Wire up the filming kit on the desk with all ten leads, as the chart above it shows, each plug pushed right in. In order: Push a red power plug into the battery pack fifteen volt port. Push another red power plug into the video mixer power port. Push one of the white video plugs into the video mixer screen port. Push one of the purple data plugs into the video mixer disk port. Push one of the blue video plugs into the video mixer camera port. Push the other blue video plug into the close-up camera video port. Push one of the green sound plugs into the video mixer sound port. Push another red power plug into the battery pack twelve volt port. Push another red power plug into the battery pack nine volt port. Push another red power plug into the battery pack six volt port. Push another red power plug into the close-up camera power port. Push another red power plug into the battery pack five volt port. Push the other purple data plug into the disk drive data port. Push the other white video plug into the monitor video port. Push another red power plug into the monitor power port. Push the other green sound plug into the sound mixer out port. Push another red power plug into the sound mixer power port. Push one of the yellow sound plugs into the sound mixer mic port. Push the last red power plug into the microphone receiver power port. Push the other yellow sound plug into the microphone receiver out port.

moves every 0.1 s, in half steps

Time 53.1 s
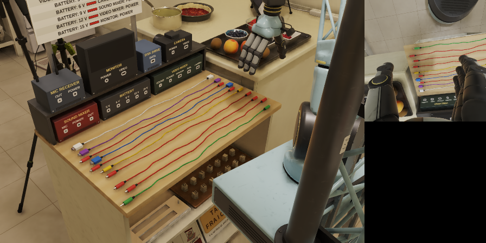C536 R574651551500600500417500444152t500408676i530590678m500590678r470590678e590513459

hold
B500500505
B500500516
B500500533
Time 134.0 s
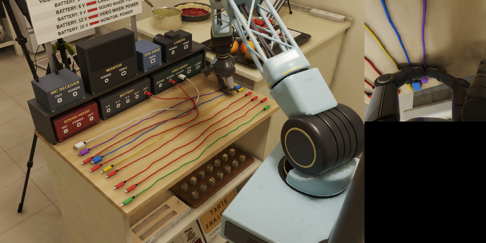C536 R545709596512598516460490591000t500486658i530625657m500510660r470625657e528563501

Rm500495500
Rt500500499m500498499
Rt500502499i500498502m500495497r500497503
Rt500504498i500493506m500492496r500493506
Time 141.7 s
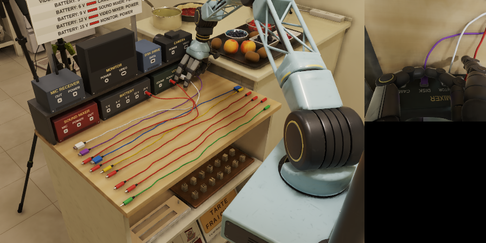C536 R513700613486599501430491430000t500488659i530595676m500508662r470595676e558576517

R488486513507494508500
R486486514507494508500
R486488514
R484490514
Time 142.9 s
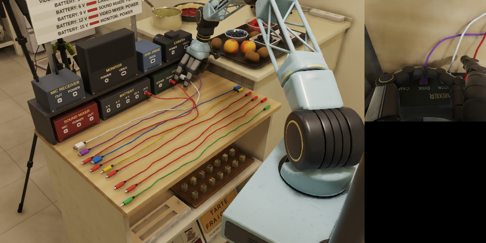C536 R512700614482598504432490427000t500487659i530593676m500508662r470594677e560576517

R487496516t500507495i500501500m500489493
Rt500507496m500489494
R485498512t500506496
Rm500489495
R487496511m500490495
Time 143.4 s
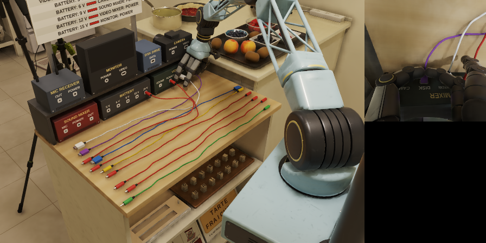C536 R512700614482598504432490427000t500488659i530594677m500509661r470594677e560576517

R492496507
R496498501t500505497r500501500
R496498501t500502497i500508496m500495496r500509496
R496498501t500497498i500519490m500503498r500520489
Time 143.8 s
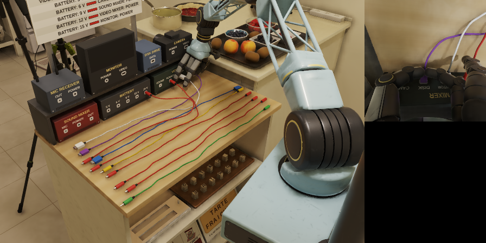C536 R512700614482598504432491427000t500487659i530599675m500508661r470599674e560575517

Rt500494499i500522487m500509499r500522486
R499498503t500493500i500516489m500509500r500517488
Rt500494500i500510492r500514489
Rt500495500i500509492r500508493
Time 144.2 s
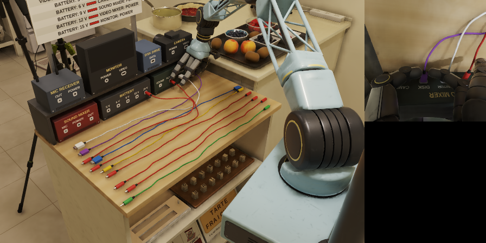C536 R512699614482598504432491427013t500481657i530620661m500517660r470622659e560575517

hold
R501498502
R504490499t500501501
R507482495
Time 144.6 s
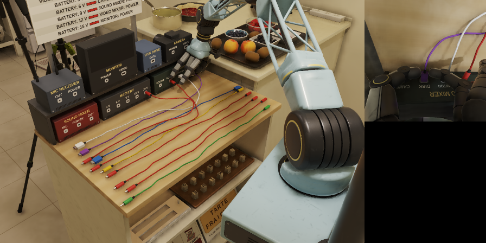C536 R512698615482598505432491427016t500479658i530625657m500518660r470624657e560575517

R513476489
R520476480t500501500
R533470469500502500500
R540464458500506500500
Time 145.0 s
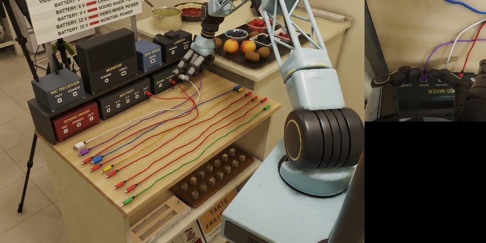C536 R517693610482598505432491428015t500480658i530625657m500518660r470624657e564568513

R545464454500518500500
R544470456500532500500
R541478461498538501500
R537484467498538501500
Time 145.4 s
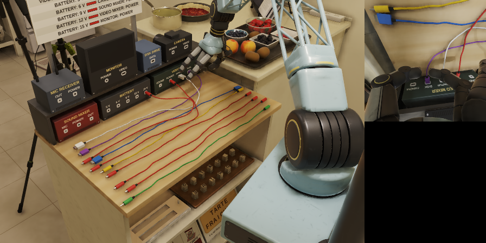C536 R526687601483598509418490444015t500480658i530625657m500518660r470624657e567554506

R535490472500538500500
R530492476500538500500e481466473
R527494480499538498500
R526494484499536498500
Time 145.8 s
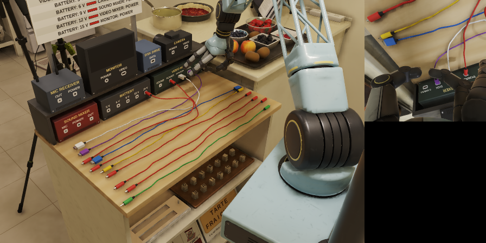C536 R532686597486598513406491469015t500480658i530625657m500518660r470624657e565547500

R526496484500536500500
R526492484500538500500
R524492485500538500500
R523494487500538500500
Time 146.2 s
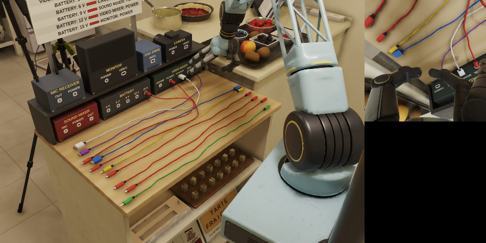C536 R538685594489598517401490495015t500480658i530625657m500518660r470624657e561543496

R524494489500538500500
R522492490499538498500
R520494491499538498500
R520496491500536500500
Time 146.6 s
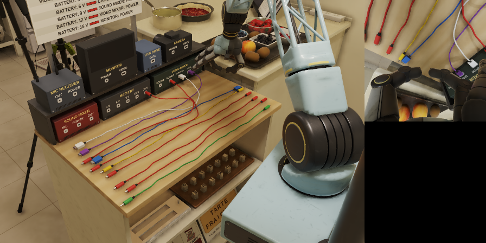C536 R542684592494598519403490522015t500480658i530625657m500518660r470624657e556540493

R519496493500536500500
R519496495502538499500
R515498499501538497500
R515500501499538498500
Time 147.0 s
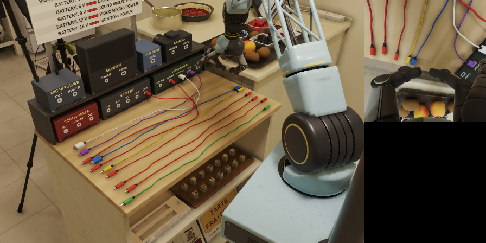C536 R546683592500598520412490547015t500480658i530625657m500518660r470624657e551540490

R514500503500538500500
R514502503500538500500
R514502503500536500500
R512504504499536498500
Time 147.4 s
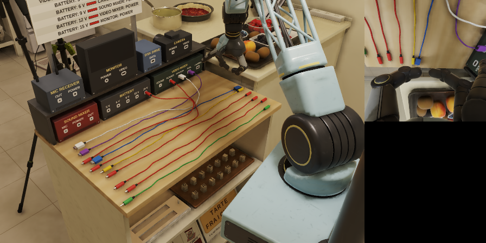C536 R549684593504598519428490569015t500480658i530625657m500518660r470624657e545541490

R514506503499534498500
R513506502501528497500
R513506502502522499500
R510508498500516500500
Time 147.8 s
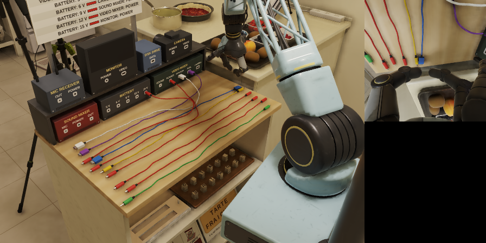C536 R552685593509598518443490582015t500480658i530625657m500518660r470624657e540544491

R508508499
R506508498500502500500
R504506499
R502504499
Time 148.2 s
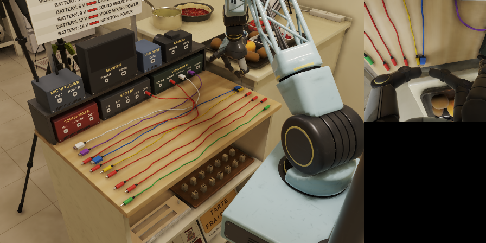C536 R553687593509598518445490583015t500480658i530625657m500518660r470624657e539545492

hold
hold
hold
R497512499499500498500
R497530499
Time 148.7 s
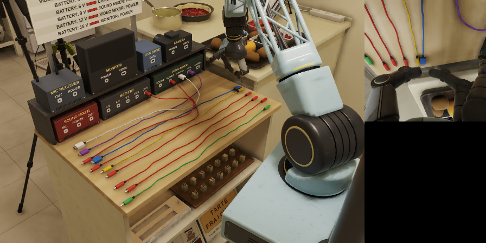C536 R553688593510598517445491583015t500480658i530625657m500518660r470624657e539545492

R495556498495502498500
R496572499494502496500
R496574499e477550530
R496562499
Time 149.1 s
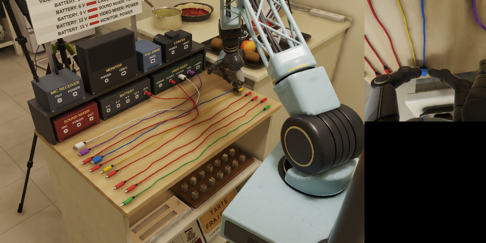C536 R552702592512598514445495584015t500480658i530625657m500518660r470624657e535554498

R499544498500500500500
R500532500
R499522498
R499514498
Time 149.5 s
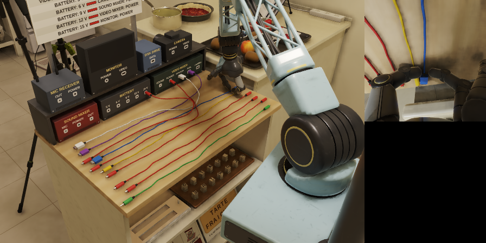C536 R552708592512598514445495584014t500480658i530625657m500518660r470624657e534559501

R500508500
R500506500
hold
hold
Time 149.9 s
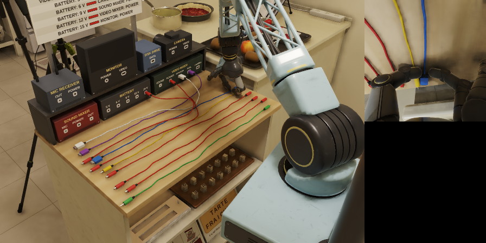C536 R552709592512598514445495584014t500480657i530625657m500518660r470624657e534559501

R508504504
R517502505t500501501m500498500
Rt500504501m500495500
R509502501m500495500
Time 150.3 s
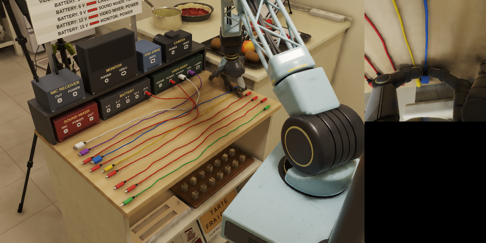C536 R554709593512598514445495584009t500483657i530625657m500515660r470624657e536559501

Rt500504501m500495500
Rt500504500m500495500
R503502501m500495500
R501502502t500504500m500495500
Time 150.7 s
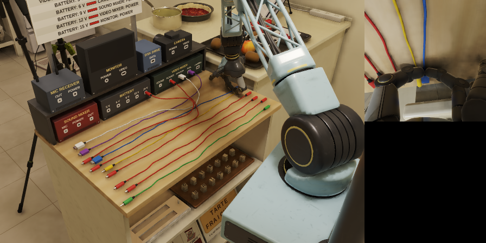C536 R554709593512598514445495584000t500486658i530625657m500510660r470624657e536559501

Rt500504500m500495500
Rt500500499i500499501m500497498r500500501
Rt500503498i500495504m500494496r500498502
Ri500493506m500493496r500493506
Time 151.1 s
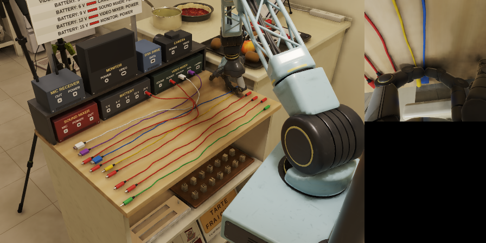C536 R554709593512598514445495584000t500486658i530622659m500508661r470623659e536559502

R500496500t500504498i500492506m500493496r500491508
R500488500t500505498i500492506m500492496r500494505
R499478498i500492506r500496503
R497468497i500492505r500495503
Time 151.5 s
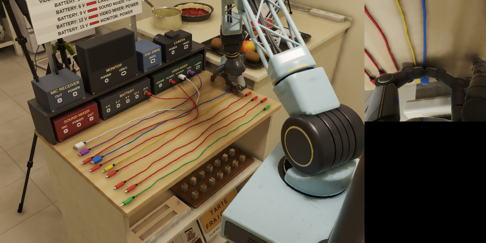C536 R554706593512598514445494584000t500487658i530612666m500508661r470613667e536558501

R489458493i500492505r500495503
R481452490i500492505m500492495r500496503
R481454488i500492505r500493504
R486462490i500492504r500495503
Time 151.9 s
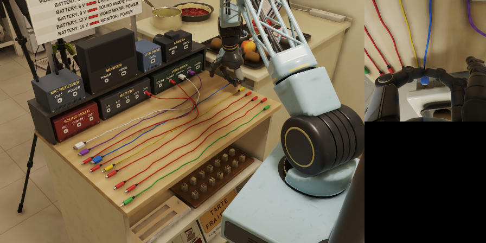C536 R551697591512598515445494584000t500487658i530602672m500508661r470605672e535552496

R492476495i500491504r500498501
R494486496r500497501
R497494497
Rr500496502
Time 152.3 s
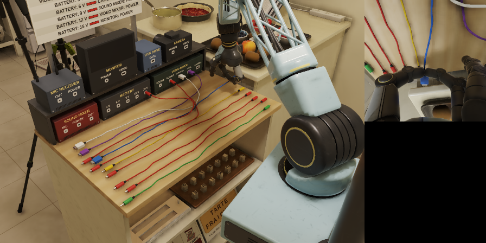C536 R550694590512598514445494584000t500487658i530595675m500508661r470601673e534550493

Ri500499501r500495502
hold
R500498500t500506497i500502500m500490494
R503492501498496501500t500511494i500505498m500483489r500503499
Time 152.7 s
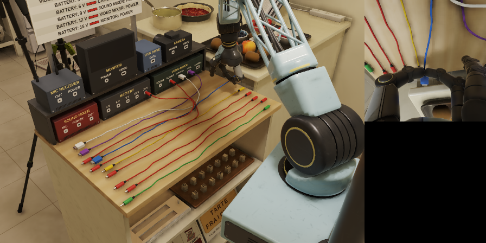C536 R550694590512598514445494583000t500487658i530596676m500508661r470597675e534550493

R503484501498490501500t500511493i500505497m500482488r500504498
R502480506498482501500t500511493i500504498m500481487r500504498
R497478510498474501500t500512493m500480487
R495482515497468499500t500512492m500479486
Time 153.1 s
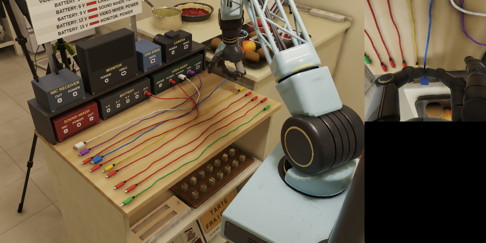C536 R550690592510599514434496575000t500487658i530601673m500508661r470601673e538547493

R495488515497464499500t500510494m500483489
R493494515496462501500t500508495i500502499m500486491r500502499
R495498515496460501500t500506497i500505497m500490494r500505497
R496500512497460499500t500503498i500508495m500494496r500508496
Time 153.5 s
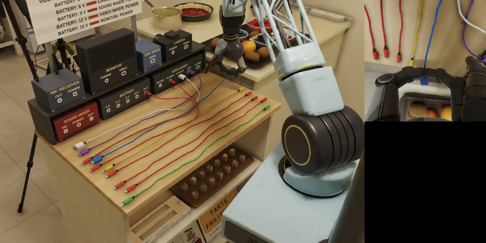C536 R549689594506599514418497557000t500487658i530603672m500508661r470603672e545547495

R493500511497462499500i500509494r500509494
R493498511497462499500i500508495r500508495
R497500514497462499500i500507496r500506496e521506511
R492500514497462499500i500505497r500505497
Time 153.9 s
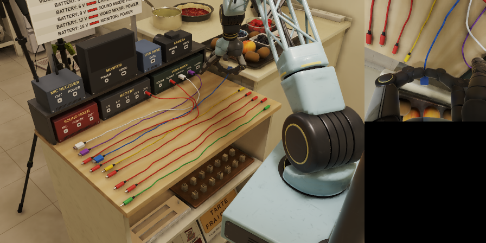C536 R547689597504599514405499532000t500487658i530614666m500508661r470613666e550548497

R488500515497462499500
R489500517497462499500i500502498r500501499
R489500517497462499500i500501499r500502499
R487498517497462499500
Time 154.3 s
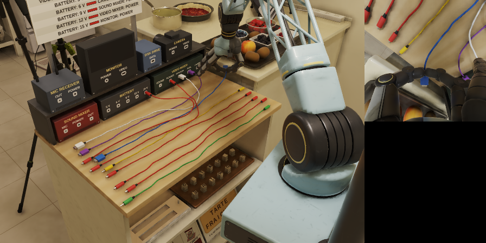C536 R544689600501599512400501501000t500487658i530617664m500508661r470617664e554550500

R485498518497462499500r500500499
R486498520499462498500r500501499
R484500521499462498500r500499500
R482500521499460496500
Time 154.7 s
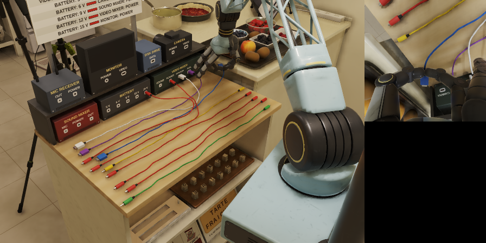C536 R542688604499599511403502474000t500487658i530617664m500508661r470616663e557552503

R481500524499462496500
R479504525499462498500
R479506525499462498500
R480508527499462496500
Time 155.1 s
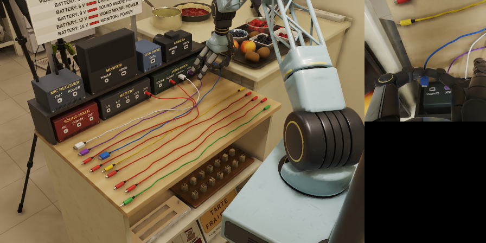C536 R537689609499599510414504448000t500487658i530617664m500508661r470616664e559557507

R474514529499462496500
R474522529499470498500
R476528528502480499500
R477530525502490499500
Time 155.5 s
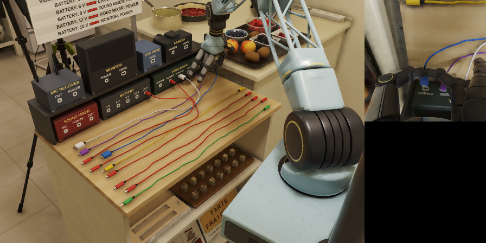C536 R532694615499600509426505433000t500487658i530617664m500508661r470616664e559565512

R480530520
R488524513
R492514507
R495504504
